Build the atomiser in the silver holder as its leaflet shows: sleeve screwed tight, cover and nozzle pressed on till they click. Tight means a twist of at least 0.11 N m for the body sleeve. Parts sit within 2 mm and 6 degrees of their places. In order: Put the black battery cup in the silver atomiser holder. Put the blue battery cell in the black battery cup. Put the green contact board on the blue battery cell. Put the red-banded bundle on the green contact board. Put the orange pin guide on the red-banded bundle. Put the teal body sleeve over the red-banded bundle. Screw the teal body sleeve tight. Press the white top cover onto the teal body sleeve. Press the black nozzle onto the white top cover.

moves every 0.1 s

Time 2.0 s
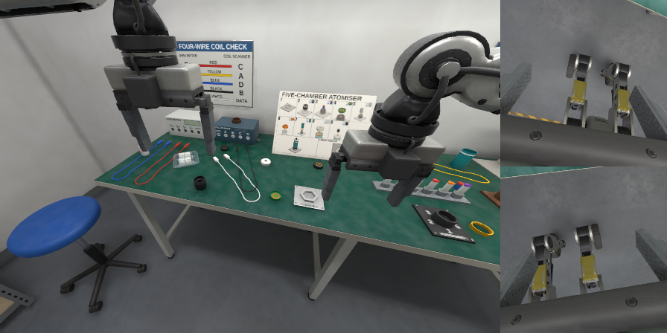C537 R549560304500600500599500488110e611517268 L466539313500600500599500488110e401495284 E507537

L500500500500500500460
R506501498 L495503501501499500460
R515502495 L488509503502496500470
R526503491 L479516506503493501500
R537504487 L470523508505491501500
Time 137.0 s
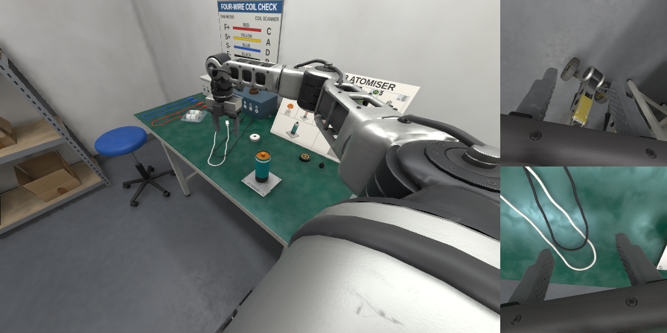C545 R476586384500600500591500459069e536533344 L388560223500600500535500594057e393523153 E456544

B544498455
R501500500 L501499499 B533499467
B518499482
hold
R500498499 L502499497
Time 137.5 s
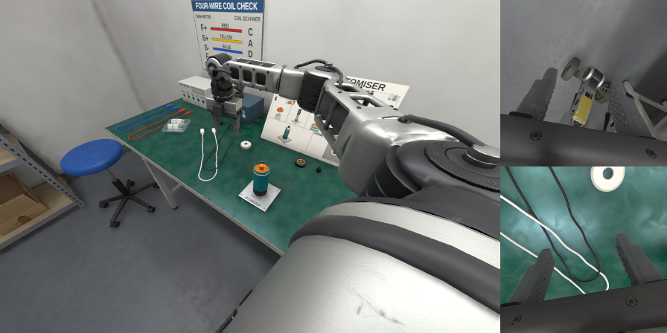C545 R476587383500600499591500459069e537533343 L387560223500600499535501594057e393523153 E456544

hold
hold
hold
hold
hold
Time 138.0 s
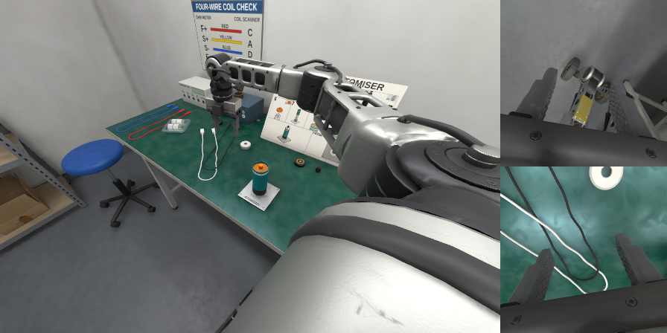C545 R476586384500600500591500459069e536533344 L388560222500600500535500594057e393523153 E456544

R507500504
R516500509
R526500515
R532501518
R532507518
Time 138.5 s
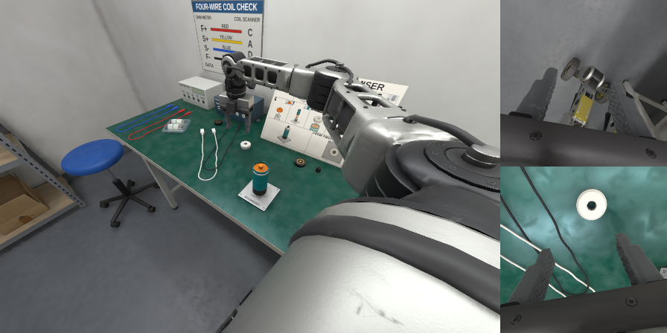C545 R486586389500600500591500459069e542533343 L388560222500600500535500594057e393523153 E456544

R527515515
R516525509
R507532504
R502529501
R500520500
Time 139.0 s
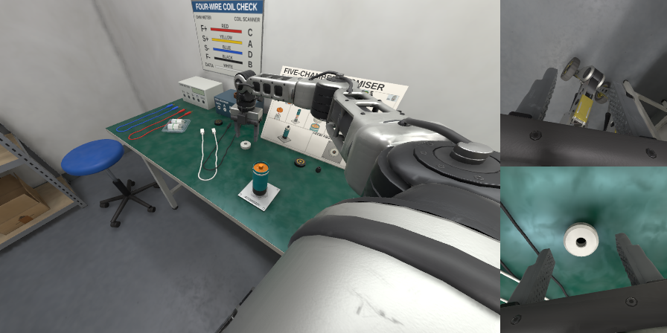C545 R494601394500600499591500459069e545538343 L388560222500600500535500594057e393523153 E456544

R500510500
R500503500
hold
hold
R497505499
R495511499501500500500
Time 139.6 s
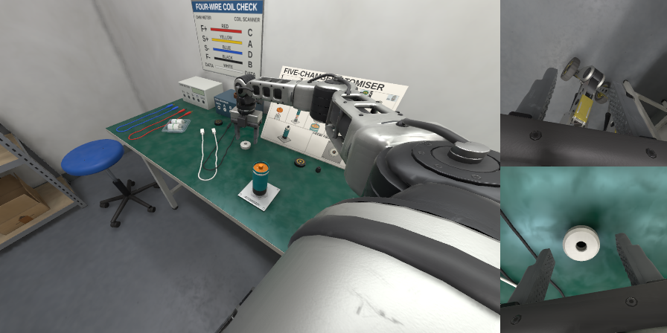C545 R494603394500600500591500459069e544539343 L387560222500600500535500594057e393523153 E456544

R496514499
R499513499
R501508500
hold
hold
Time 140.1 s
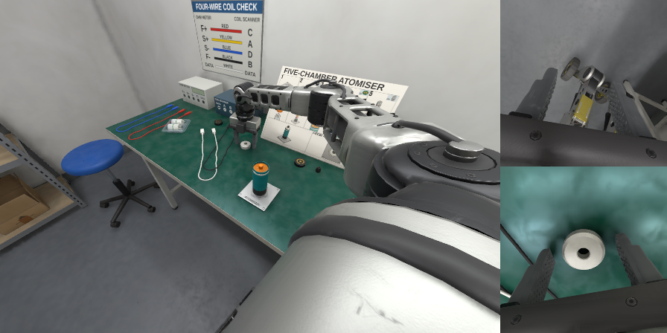C545 R493608394500600501591500459069e543541343 L388560222500600500535500594057e393523153 E456544

R500500500500500500467
hold
hold
R500500500
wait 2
R500489500500500500490
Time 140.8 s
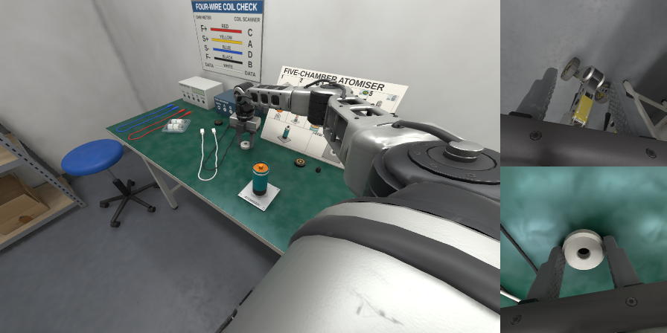C545 R493608394500600501591500459044e543542343 L388560222500600500535500594057e393523153 E456544

R500477500
R500464500
R500455500
R500450499
R499450498
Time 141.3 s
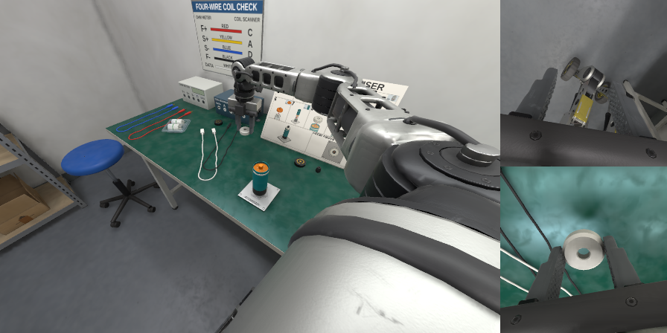C545 R493588393500600501591501459044e545534343 L388560222500600500535500594057e393523153 E456544

R498457491500498499500
R496466481499495499500
R494479469499493500500
R492490458500490500500
R491496451500489500500
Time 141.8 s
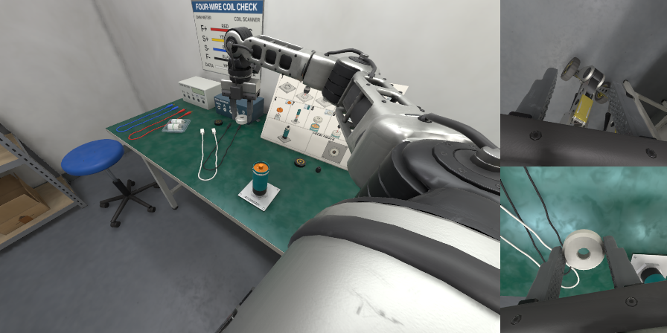C545 R490572380500600501595500470044e551529342 L388560222500600500535500594057e393523153 E456544

R490499449499488500500e513499497
R489500448499488500500e508498498
R489500447499488500500e504500499
R489500447499488500500e500501500
R489500448499488500500e496500501
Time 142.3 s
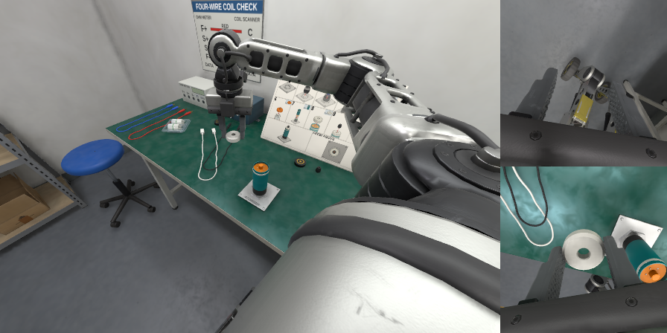C545 R485571352500600501600500492044e555529341 L388560222500600500535500594057e393523153 E456544

R490500449499489500500e492499502
R490500452499489500500e489497502
R492500463499491500500
R494500475499494500500
R497500487
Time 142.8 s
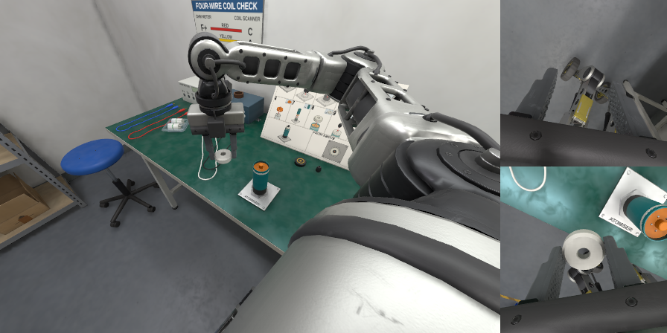C545 R481570330500600501600500510044e550527342 L388559223500600500535500594057e393523153 E456544

hold
hold
hold
B499500496
B499500484
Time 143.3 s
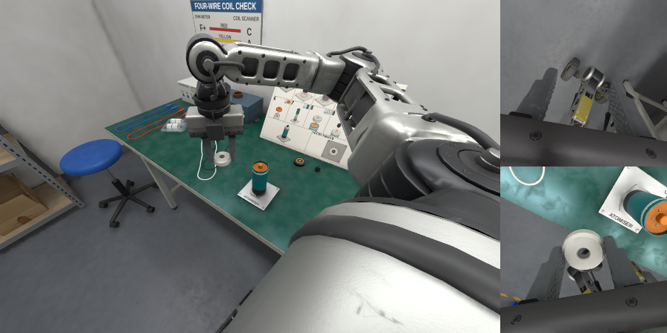C545 R480570329500600500600500510044e549527343 L388559223500600500535500594057e394523153 E456544

B500500467
R501500501 L500500501 B501500452
L500500502 B500500442
R501500500 B500500436
B500500435
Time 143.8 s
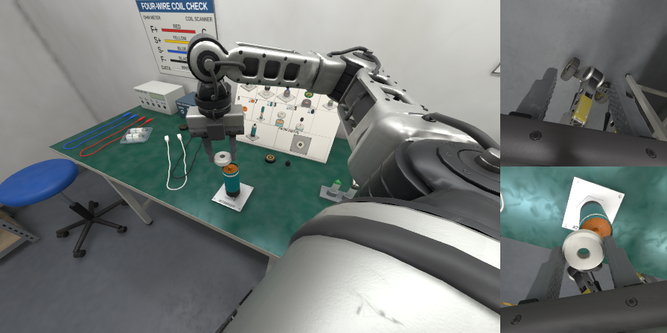C545 R481570329500600500600500510044e550527342 L387559223500600500535500594057e393523154 E456544

B500500440
B500500450
B500500464
L500500499 B500500481
R499500499
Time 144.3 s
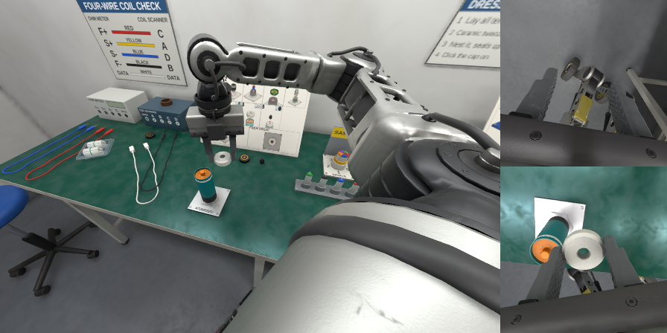C545 R481570329500600500600500510044e550527342 L388559223500600499535501594057e393523153 E456544

L500500498
R499500500
L500500500
hold
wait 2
R493502498
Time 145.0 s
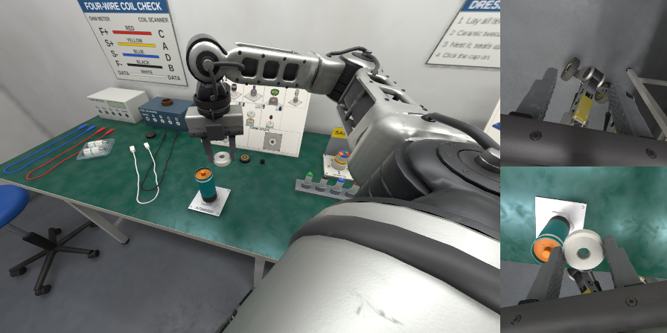C545 R480571329500600500600500510044e550528342 L388559222500600500535500594057e393523153 E456544

R485504495
R478505493
R475506492
R478506493
R484505494
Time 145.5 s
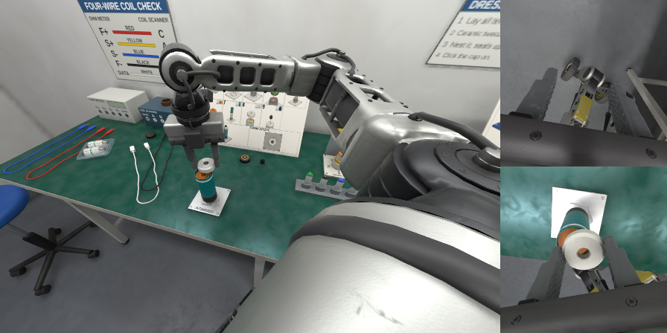C545 R469573325501600500600499510044e538528344 L388559222500600500535500594057e393523153 E456544

R491504497
R497504499
R500504500
R501504500
hold
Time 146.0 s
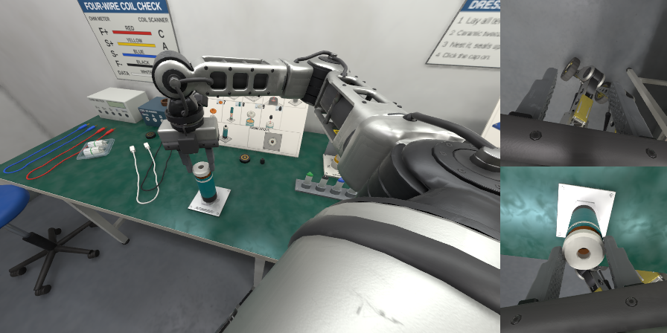C545 R467576324500600500600500510044e536529344 L388559222500600500535500594057e393523153 E456544

hold
hold
R500501501
R500503501499500500500
R500505500
R500505500
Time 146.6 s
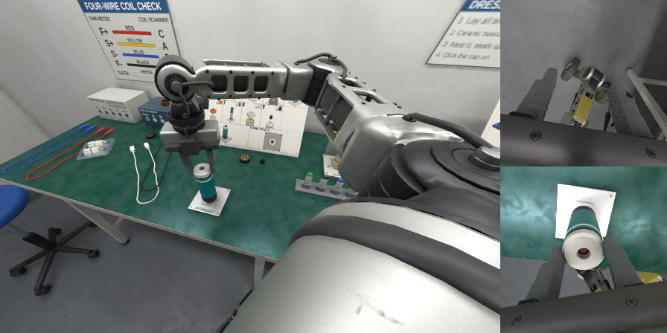C545 R467577324500600499600500510044e536530344 L388559222500600500535500594057e393523153 E456544

R500505500
R499505500
R500505500
R500507500500500500500
R500509500
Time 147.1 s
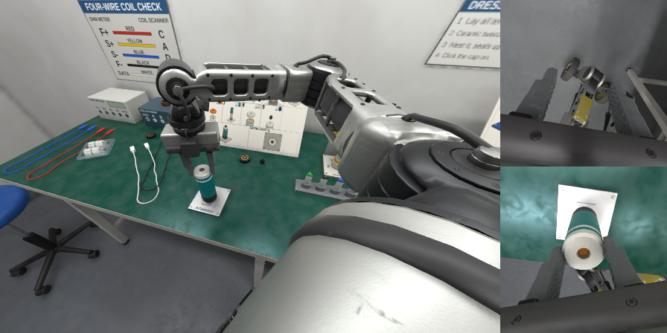C544 R467578325499600500600500510044e536531344 L388559222500600500535500594057e393523153 E456544

R500511500
R501513500
R501514500
R500501501
hold
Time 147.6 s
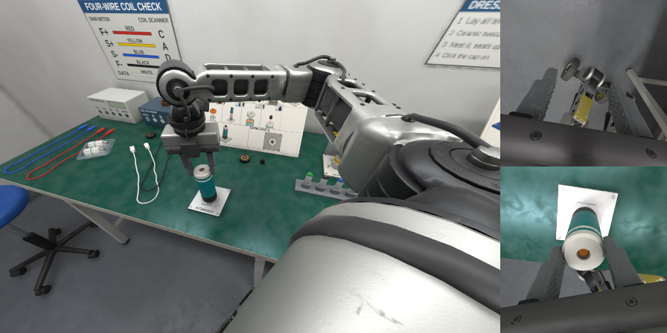C545 R467578325500600500600500510044e536531344 L388560222500600500535500594057e393523153 E456544

R500500500
hold
hold
hold
R500500500500500500513
R501500499
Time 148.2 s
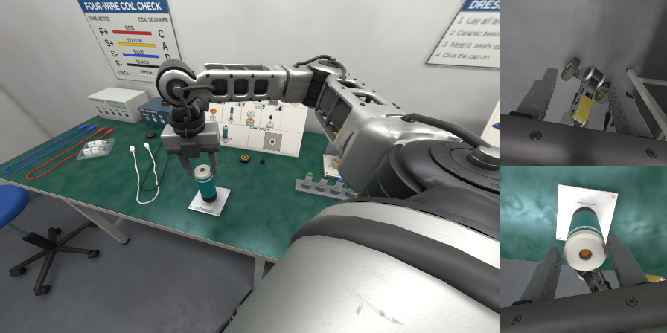C545 R467579325500600500600500510057e536531344 L388559222500600500535500594057e393523153 E456544

hold
R500500500
R500499500
R500491500
R501482501500499500485
R508479508500497500500
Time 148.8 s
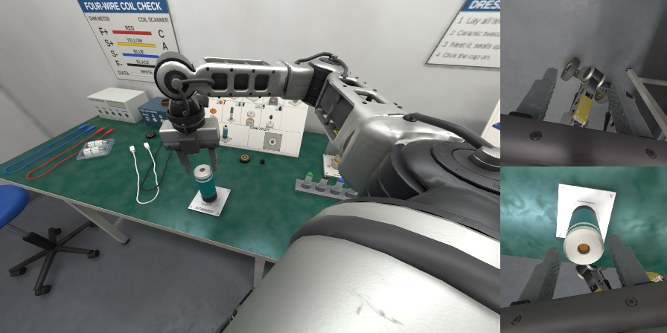C545 R467575325500600500599500511042e536529344 L388559222500600500535500594057e393523153 E456544

R517482517500495500500
R526490526500493500500
R534498531500491500500
R537501534500489500500
R537502535500489499500
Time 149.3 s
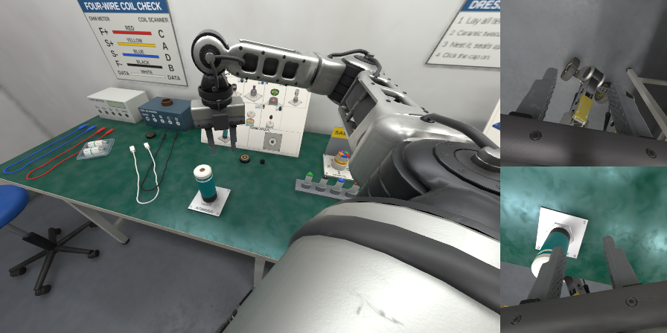C545 R482570339499600500597501525042e553529342 L388559222500600500535500594057e393523153 E456544

R536502535500489499500
R536502534500489500500
R536503534500490500500
R534505532500490499500
R529512527501491499500
